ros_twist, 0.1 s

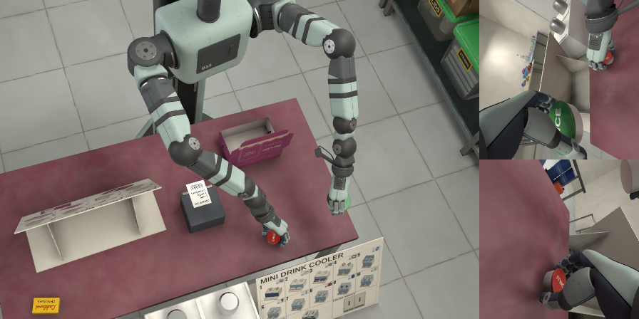R 629 -35 15, 22 -21 -95, 71 71 0, 39, tips 12 12 105, 17 63 105, 4 64 105, -10 64 102. L 658 151 182, 22 21 -95, -70 72 0, 73, tips 12 8 104, 17 -79 106, 3 -75 106, -11 -74 102. Base. Camera 1016 -618 1876, -33 30 -90, 50 86 11

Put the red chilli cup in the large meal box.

right_twist: {linear: {x: 0.001, y: 0.003, z: 0.000}, angular: {x: 0.00, y: 0.00, z: 0.00}}
right_gripper: {position: 0.031}
right_thumb: {thumb_x: 0.000, thumb_y: 0.021, thumb_z: 0.000}
right_index: {index_x: 0.000, index_y: 0.000, index_z: 0.000}
right_middle: {middle_x: 0.000, middle_y: -0.015, middle_z: 0.000}
right_ring: {ring_x: 0.000, ring_y: -0.028, ring_z: 0.000}
left_twist: {linear: {x: 0.001, y: 0.003, z: -0.001}, angular: {x: 0.00, y: 0.00, z: 0.00}}
left_gripper: {position: 0.058}
left_thumb: {thumb_x: 0.000, thumb_y: 0.000, thumb_z: 0.000}
left_index: {index_x: 0.000, index_y: 0.000, index_z: 0.000}
left_middle: {middle_x: 0.000, middle_y: 0.000, middle_z: 0.000}
left_ring: {ring_x: 0.000, ring_y: 0.000, ring_z: 0.000}
cmd_vel: {linear: {x: 0.000, y: 0.000}, angular: {z: 0.00}}
